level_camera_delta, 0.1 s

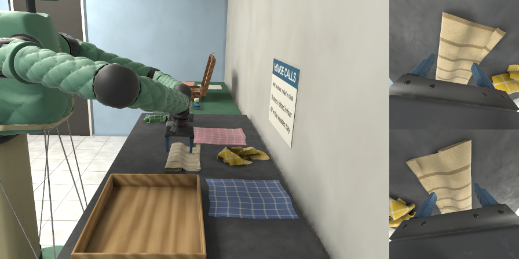R -55 513 1389, -3 98 18, -100 -3 0, 88. L -56 513 1532, -3 98 -18, 100 3 0, 88. Base. Camera 1431, 1 29 96, 100 -2 0

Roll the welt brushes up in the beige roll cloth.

R486504503502500497500 L487504497497500497500 B500500500
